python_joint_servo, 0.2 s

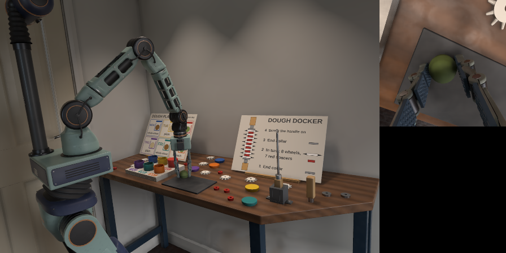R joints 14 45 9 112 -15 24 -42, 477 -51 33, 1 0 -100, 75 -67 0, 40. Torso joints 392. Base. Camera -298 -1020 472, 65 74 -17, 74 -66 -8
arm.servo_j([0.247, 0.782, 0.158, 1.954, -0.267, 0.420, -0.732])
arm.gripper.move(0.040)
torso.move(0.392)
base.move(0.000, 0.000, 0.000)

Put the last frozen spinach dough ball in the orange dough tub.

arm.servo_j([0.253, 0.752, 0.167, 1.965, -0.262, 0.440, -0.735])
